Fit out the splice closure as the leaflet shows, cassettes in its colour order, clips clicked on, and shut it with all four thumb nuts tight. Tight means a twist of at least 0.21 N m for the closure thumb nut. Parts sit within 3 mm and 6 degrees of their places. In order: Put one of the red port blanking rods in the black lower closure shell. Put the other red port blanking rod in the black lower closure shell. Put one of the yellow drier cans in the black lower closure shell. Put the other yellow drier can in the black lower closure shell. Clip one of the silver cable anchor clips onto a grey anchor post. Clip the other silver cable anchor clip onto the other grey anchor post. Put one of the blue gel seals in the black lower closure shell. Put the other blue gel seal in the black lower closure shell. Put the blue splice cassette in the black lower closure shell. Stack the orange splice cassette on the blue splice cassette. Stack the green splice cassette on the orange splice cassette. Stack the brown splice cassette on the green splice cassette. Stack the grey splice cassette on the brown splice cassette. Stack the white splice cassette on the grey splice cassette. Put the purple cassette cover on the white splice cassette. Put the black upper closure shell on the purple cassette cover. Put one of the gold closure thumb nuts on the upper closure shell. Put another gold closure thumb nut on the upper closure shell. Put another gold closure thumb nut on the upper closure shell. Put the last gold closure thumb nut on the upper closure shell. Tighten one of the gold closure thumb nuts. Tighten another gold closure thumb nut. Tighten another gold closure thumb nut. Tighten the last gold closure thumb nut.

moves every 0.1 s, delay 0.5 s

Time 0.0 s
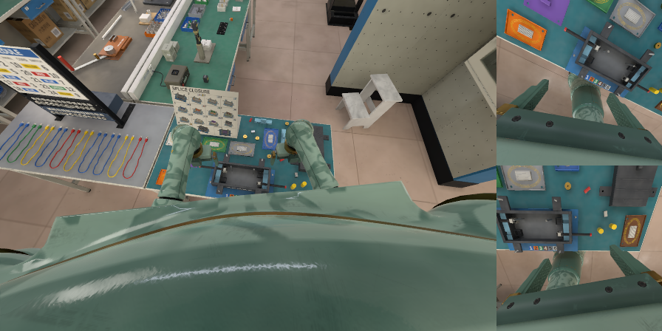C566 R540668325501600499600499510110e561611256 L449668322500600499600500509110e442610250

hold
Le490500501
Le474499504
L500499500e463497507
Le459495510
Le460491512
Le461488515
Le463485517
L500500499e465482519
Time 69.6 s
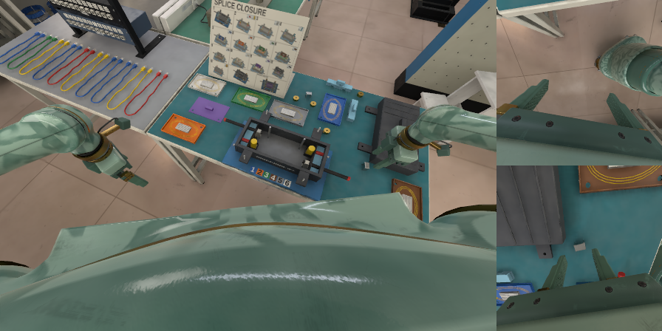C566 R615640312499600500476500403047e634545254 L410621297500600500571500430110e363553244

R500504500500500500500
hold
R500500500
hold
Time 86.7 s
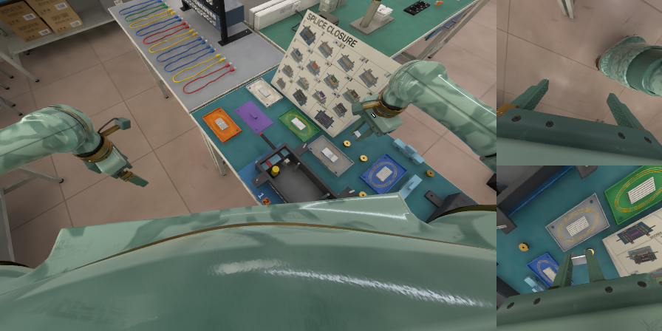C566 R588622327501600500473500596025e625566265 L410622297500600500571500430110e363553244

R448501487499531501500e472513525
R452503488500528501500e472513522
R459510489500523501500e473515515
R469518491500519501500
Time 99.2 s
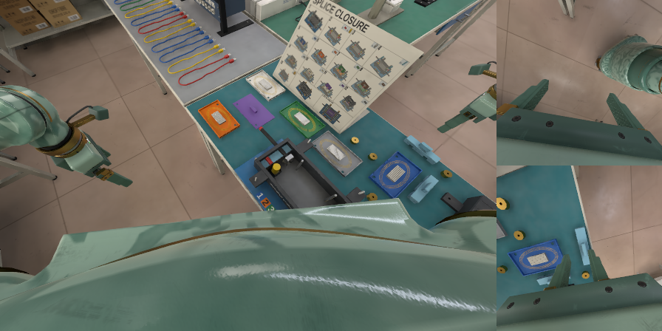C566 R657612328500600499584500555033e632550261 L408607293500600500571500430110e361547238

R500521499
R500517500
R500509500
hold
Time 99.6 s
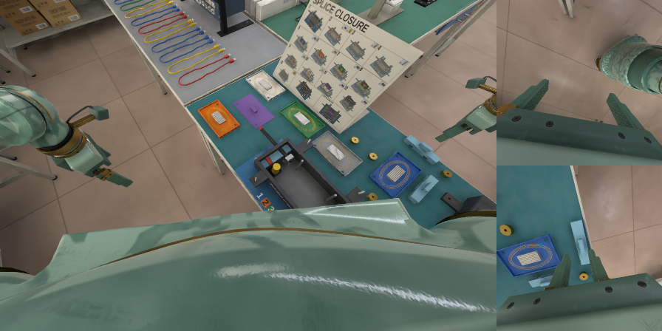C566 R661620323500600500584500555033e632550259 L408607293500600500571500430110e361547238

hold
hold
hold
R501504500
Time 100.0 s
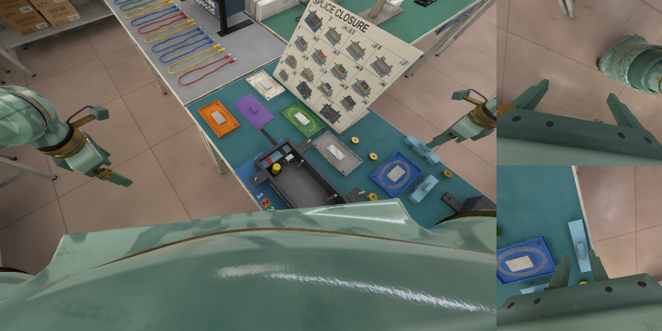C566 R661629323500600500583500555033e630556260 L408607293500600500571500430110e361547238

R502508500
R503512500
R503513500501501500500
R502511500
R501508500
R500505500
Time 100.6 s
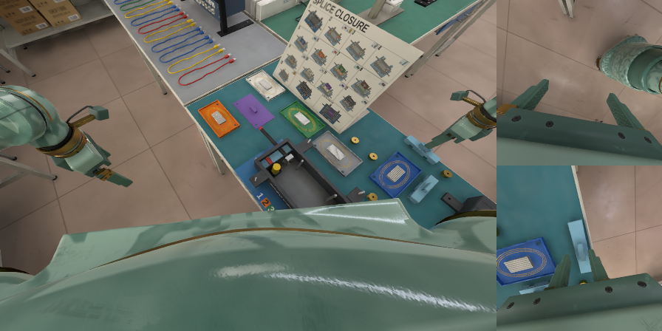C566 R661629323500600500583500555033e630556260 L408608293500600500571500430110e361547238

R500503500
hold
hold
R500499500500500500467
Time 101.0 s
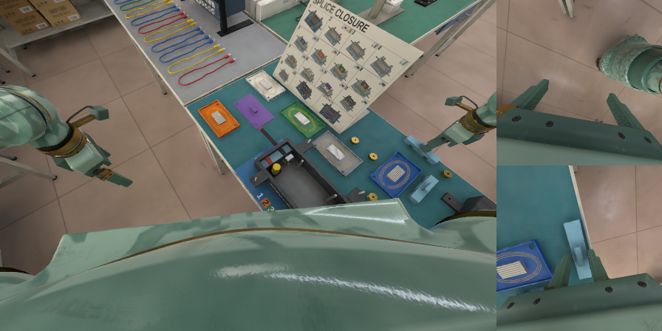C566 R662634323500600500584500555033e628560262 L408608293500600500571500430110e361547238

hold
hold
hold
R500500499
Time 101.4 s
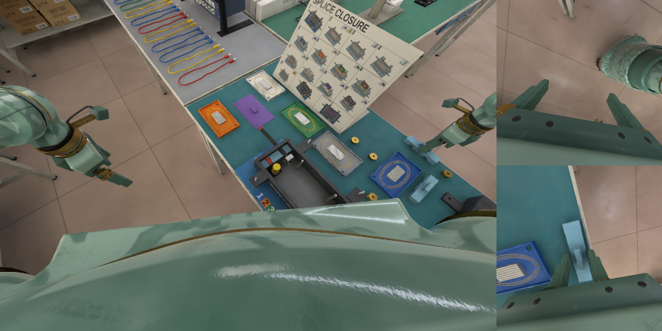C566 R662636323500600501584500555033e628561263 L408608293500600500571500430110e361547238

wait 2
R500490499
R500479499
R500467500
R499461500
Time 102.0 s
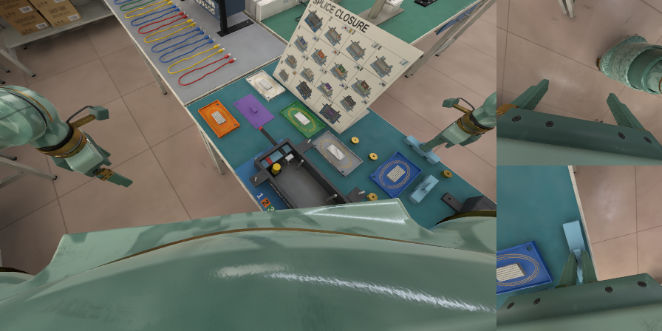C566 R663636323500600501584500555011e628561263 L408608293500600500571500430110e361547238

R496454499500497500500
R490450498500495500500
R474458497500491500500
R458472496499488500500
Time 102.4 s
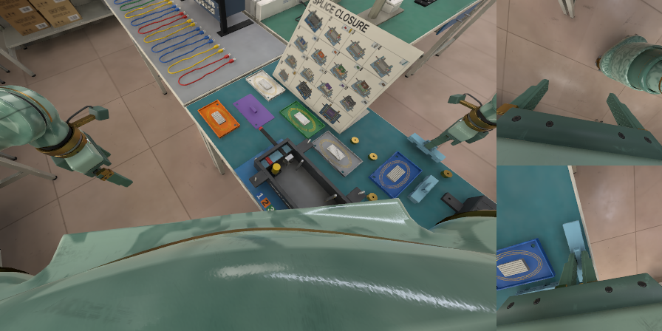C566 R663630323500600501584499555011e629558261 L408608293500600500571500430110e361547238

R447487495499486501500
R442496494500484502500
R441500494500483502500
R442500494500482501500
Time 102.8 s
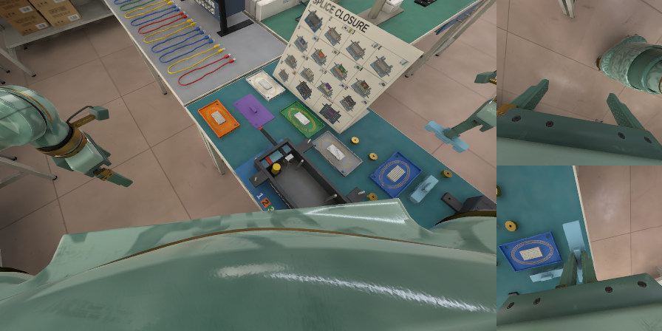C566 R659611323501600501581498559011e633546257 L408608293500600500571500430110e361547238

R442499495500481501500
R442499494500480501500
R444500495500480500500
R445500495500481500500
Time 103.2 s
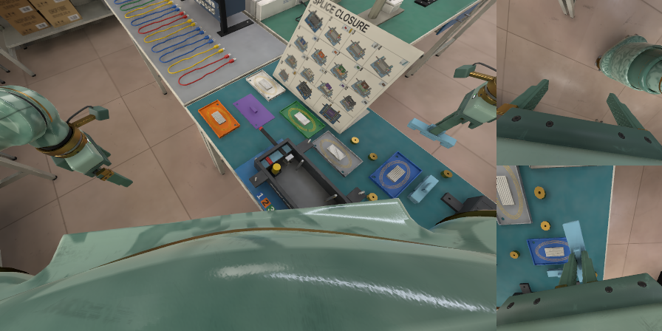C566 R637607321501600501567499575010e635529252 L408608293500600500571500430110e361547238

R446500495500481501500
R447499495500481501500
R447500495500481500500
R447500496500481500500
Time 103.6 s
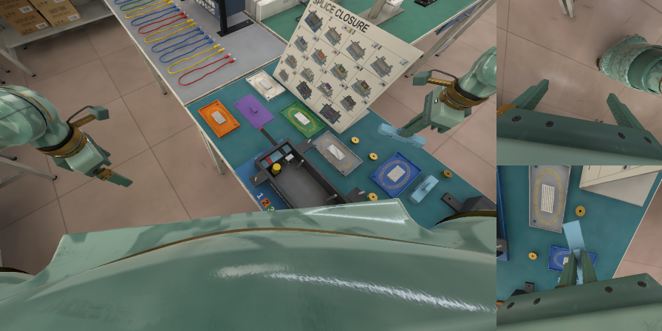C566 R616606319500600500547500588010e635530253 L408608293500600500571500430110e361547238

R446500495500480500500
R446500495500480500500
R445500495500481500500
R444499495499482500500
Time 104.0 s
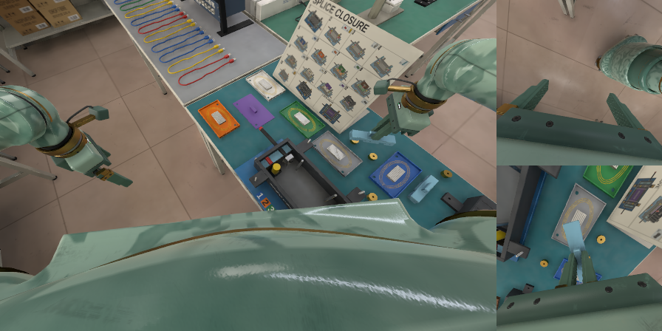C566 R590606317500600500517500599010e633549257 L408607293500600500571500430110e361547238

R443499494499482500500
R443500494500482501500e461517535
R445500494500484501500e459515532
R448500494500485501500
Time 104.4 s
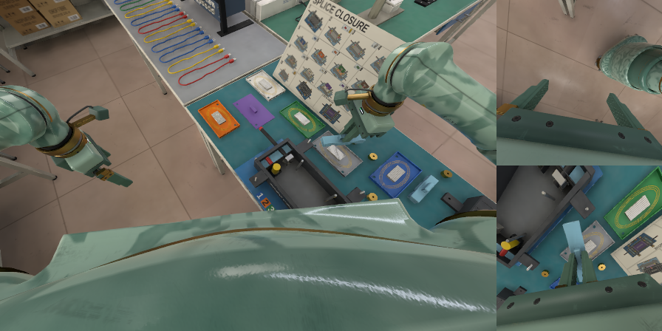C566 R567607316500600500487500599010e624564269 L408608293500600500571500430110e361547238

R454505496500487500500e464505525
R461511496500490501500e469508516
R472518497500492501500
R483523498500494501500
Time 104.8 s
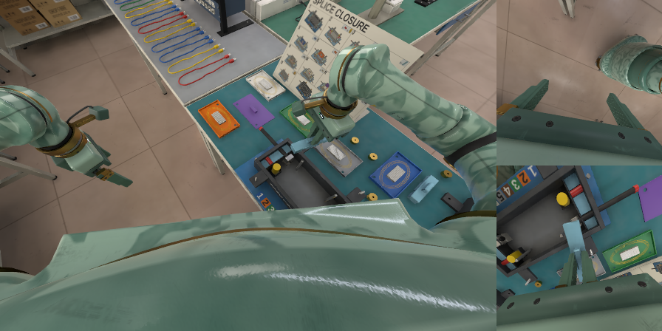C566 R543607314500600500462500592010e610571286 L408608293500600500571500430110e361547238

R493522499500496501500
R498518499
R500511499501500500500
hold
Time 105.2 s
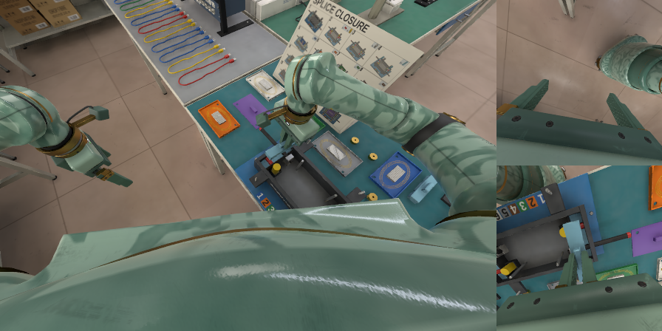C566 R525610312500600499446501584010e594574297 L408608293500600500571500430110e361547238

hold
hold
hold
R501500501
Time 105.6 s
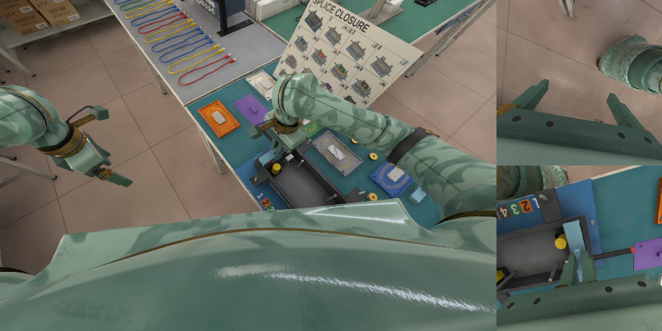C566 R521619312499600499442500581010e589582294 L408607293500600500571500430110e361547238

R503501501
R505502502
R505502502
R502503500
R500504499
R500505500
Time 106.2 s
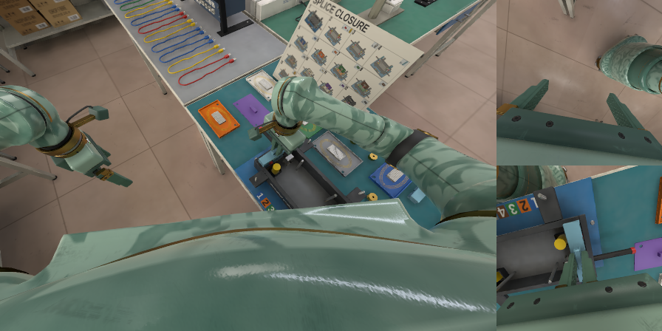C566 R522619312500600500442500581010e589583293 L408607293500600500571500430110e361547238

R500505500e497506495
R500505500
R500505500
R500505501
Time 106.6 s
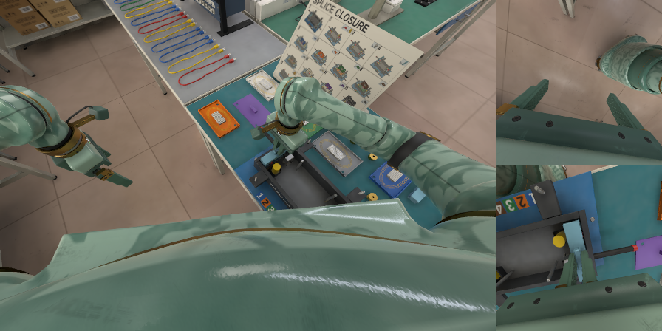C566 R523620313500600500442500581010e590583292 L408607293500600500571500430110e361547238

R500505500
R500505500
R500504500
R500499500
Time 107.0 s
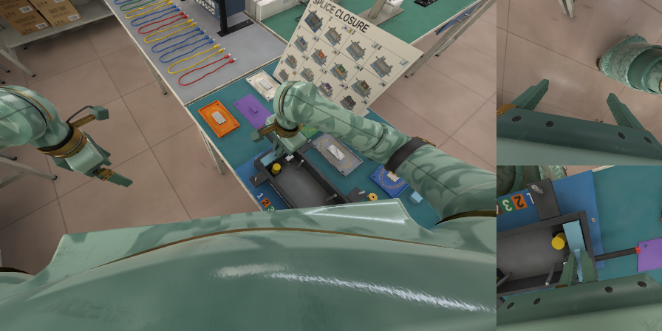C566 R523623313500600500442500581010e589586290 L408608293500600500571500430110e361547238

hold
hold
hold
hold
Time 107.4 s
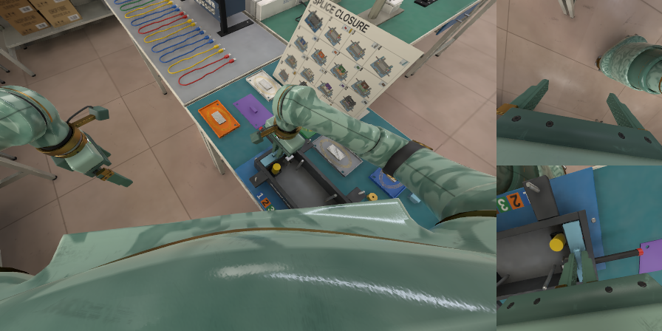C566 R523625313499600499442500581010e589587288 L408608293500600500571500430110e361547238

hold
R500500500500500500511
hold
hold
hold
